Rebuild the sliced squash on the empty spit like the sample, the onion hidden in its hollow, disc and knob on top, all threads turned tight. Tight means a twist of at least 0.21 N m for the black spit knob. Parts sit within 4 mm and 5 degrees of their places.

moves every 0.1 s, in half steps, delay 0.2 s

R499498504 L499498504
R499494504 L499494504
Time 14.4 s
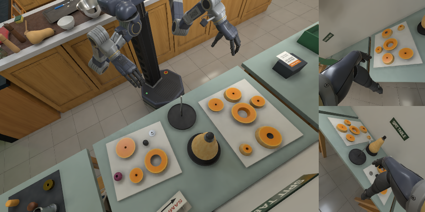C560 R447640377500600500578500438096t515488623i521606624m504606625r487607622l472604602e386649416 L563642414500600500422500562096t515512623i521394624m504394625r487393622l472396602e511645475

R499482502e500484500 L499482502e500482500
R499466502e502468501 L501468502e500468500
R499454504e501458498 L501454504e500456500
R501450504e501454496 L498450506e502454499
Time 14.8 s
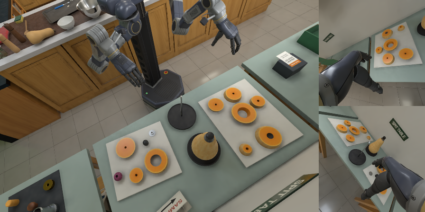C560 R447637377500600500578500438096t515488623i521606624m504606625r487607622l472604602e386647416 L563639413500600500422500562096t515512623i521394624m504394625r487393622l472396602e511643474

R501450504e501454496 L499452504e502454499
R499454504e501458498 L499456502e501456498
R499460502e501462498 L499460502e500460500
R499464502e502464501 L499462504e500462500
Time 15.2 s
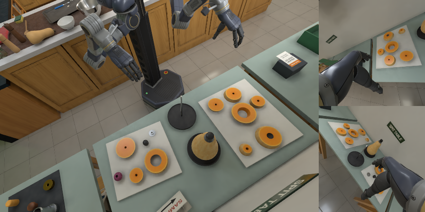C560 R447626377500600500578500438096t515488623i521606624m504606625r487607622l472604602e386637415 L563629414500600500422500562096t515512623i521394624m504394625r487393622l472396602e511633474

R501460504e502462501 L501458504e500460500
R501458504e500460500 L501458504e500458500
R499464504e499464502 L499466504e499464502
R499476504e500478506 L499478504e499476504
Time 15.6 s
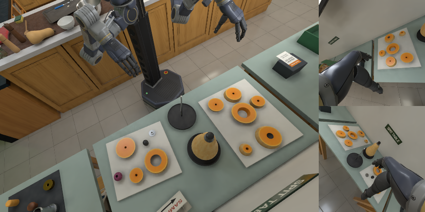C560 R447618377500600500578500438096t515488623i521606624m504606625r487607622l472604602e386628415 L563620414500600500422500562096t515512623i521394624m504394625r487393622l472396602e511625474

hold
hold
hold
hold
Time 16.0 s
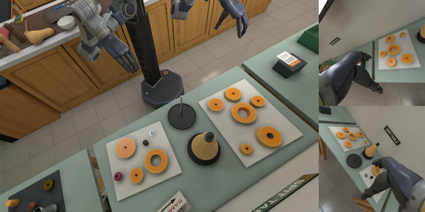C560 R447614377500600500578500438096t515488623i521606624m504606625r487607622l472604602e386623416 L563616414500600500422500562096t515512623i521394624m504394625r487393622l472396602e511619475

hold
hold
L503494503498500499500
L512490503494498500500
L523484507489496501500e522500502
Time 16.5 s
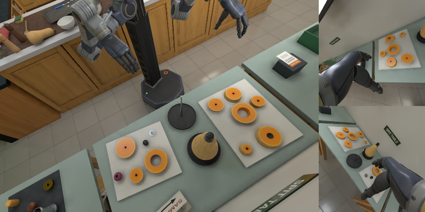C560 R447614377500600500578500438096t515488623i521606624m504606625r487607622l472604602e386623416 L563616414500600500422500562096t515512623i521394624m504394625r487393622l472396602e511619475

L533476510485494500500e536502505
L542468513481492501500e541502508
L548462514477492499500e547500510
L553454518475490499500e554504516
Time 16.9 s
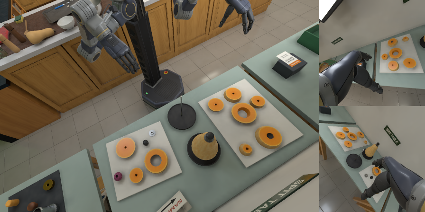C560 R447614377500600500578500438096t515488623i521606624m504606625r487607622l472604602e386623416 L569612414500600491419505559096t515512623i521394624m504394625r487393622l472396602e515620475

L558448523471490500500e563502519
L560442528469492499500e567504526
L561438533467494499500e573504534
L558434538466494496500e577504542
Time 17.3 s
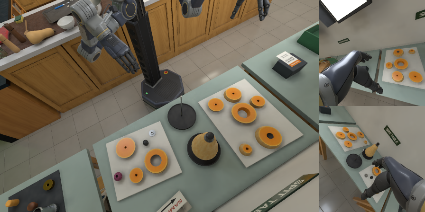C560 R447614377500600500578500438096t515488623i521606624m504606625r487607622l472604602e386623416 L581602417502596472416517551096t515512623i521394624m504394625r487393622l472396602e527620478

L551434545466496496500e579506551
L543438550468498497500e579506559
L537442553471500498500e576504566
L531454557476502495500e574504574
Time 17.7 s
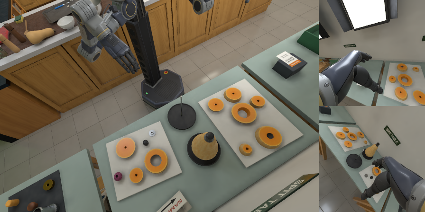C560 R447614377500600500578500438096t515488623i521606624m504606625r487607622l472604602e386623416 L594587424506586449414531542096t515512623i521394624m504394625r487393622l472396602e544621487

L530470561486502492500e571506586
L531492564497502489500e564508594
L534512567504502487500e554506598
L536528569509500490500e546508604
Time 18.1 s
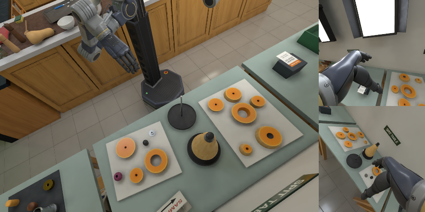C560 R447614377500600500578500438096t515488623i521606624m504606625r487607622l472604602e386623416 L601578436510577437417541537096t515512623i521394624m504394625r487393622l472396602e561622504

L533540570514500494500e538504605
L529550569516500496500e527504606
L523558569517500499500e518504608
L518566572518500503500e510502607
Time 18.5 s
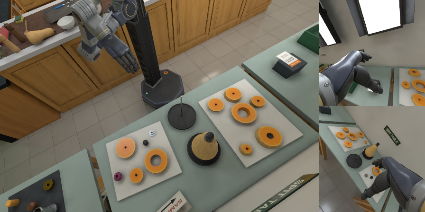C560 R447614377500600500578500438096t515488623i521606624m504606625r487607622l472604602e386623416 L609586450515582444420543541096t515512623i521394624m504394625r487393622l472396602e571623527

L514570573517502507500e501504602
L508572571514502510500e492504596
L502572570513500512500e486502590
L498570568512500514500e481500584
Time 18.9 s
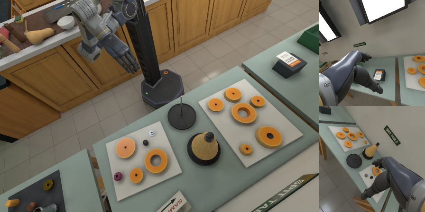C560 R447614377500600500578500438096t515488623i521606624m504606625r487607622l472604602e386623416 L613601466513588455419535547096t515512623i521394624m504394625r487393622l472396602e574624550

L493568565512500516500e478500575
L489564559510498515500e476500566
L487556552508498515500e476500560
L486550548506498514500e476500551
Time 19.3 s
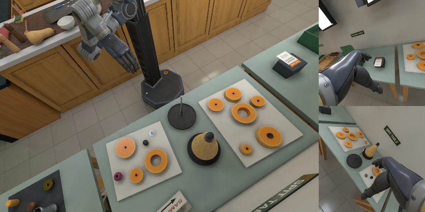C560 R447614377500600500578500438096t515488623i521606624m504606625r487607622l472604602e386623416 L612617481503593463416522549096t515512623i521394624m504394625r487393622l472396602e570625569

L486542542504500514500e477500543
L487534536502500513500e480500534
L488528528503498511500e484500526
L490520520502498507500e490498518
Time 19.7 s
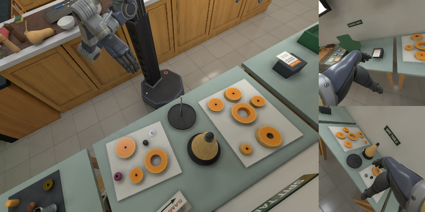C560 R447614377500600500578500438096t515488623i521606624m504606625r487607622l472604602e386623416 L609628490493594467413511549096t515512623i521394624m504394625r487393622l472396602e564625581

L494510513e495498511
hold
hold
L498500501499500502500
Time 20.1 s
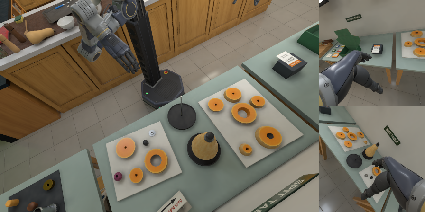C560 R447614377500600500578500438096t515488623i521606624m504606625r487607622l472604602e386623416 L607632494490594468412507548096t515512623i521394624m504394625r487393622l472396602e561625586

hold
R499500502 L499498502500500500500
R510506501504492499500e503498497 L499498502
R534518500511474499500e510492486
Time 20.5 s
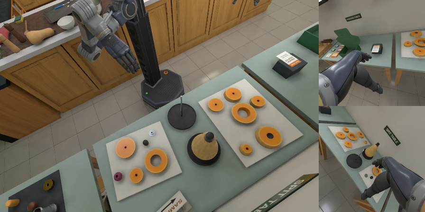C560 R447614377500600500578500438096t515488623i521606624m504606625r487607622l472604602e386623416 L607632494489594468412506548096t515512623i521394624m504394625r487393622l472396602e561625586

R559530499518456497500e518486476
R580540499523444494500e524480468
R590546500526442489500e530476463
R588548499528446483500e532474464
